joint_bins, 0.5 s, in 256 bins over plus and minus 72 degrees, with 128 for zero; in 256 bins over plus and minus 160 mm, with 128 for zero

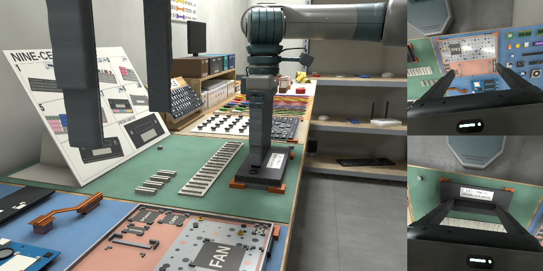R joints 93 12 -94 114 -89 85 -76, 462 40 47, 0 0 -100, 3 100 0, 127. L joints -26 123 24 100 118 -80 22, 530 496 215, 0 0 -100, 0 100 0, 128. Torso joints 602. Base. Camera 376 781 277, 27 -93 -26, -96 -28 -1

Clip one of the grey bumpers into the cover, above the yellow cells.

132 146 132 148 133 131 129 94 128 128 128 128 128 128 128 255 128 128 128 128
